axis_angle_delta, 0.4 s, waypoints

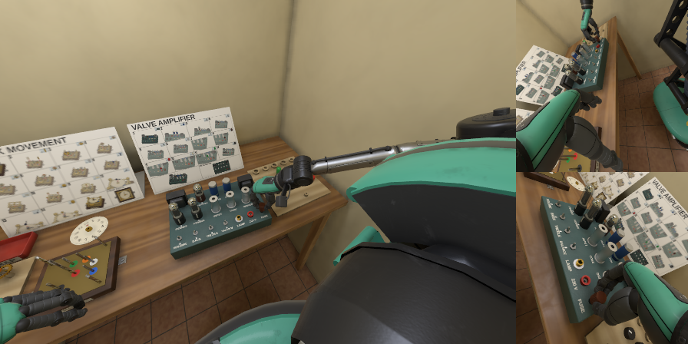R 353 -285 93, -1 1 -100, 90 45 0, 13, tips 15 32 124, 24 60 125, 6 61 125, -10 43 56, -22 42 51. L 316 243 163, 0 0 -100, -26 97 0, 96, tips 15 12 123, 21 -106 124, 4 -106 125, -13 -107 122, -28 -104 102. Base. Head -37 42. Camera 74 -50 589, 58 -45 -68, -60 -80 1

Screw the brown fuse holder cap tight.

right position: 0.1 0.1 0.0; rotation: 0.00 0.00 -1.00 37.1; gripper: 0.0; thumb: 0.2 1.8 -0.6; index: -0.2 -1.0 -0.4; middle: 0.0 -0.8 -0.3; ring: 0.0 -0.1 0.1; little: 0.1 -0.1 0.0
left position: 0.0 0.0 0.0
base: 0.0 0.0 0.0
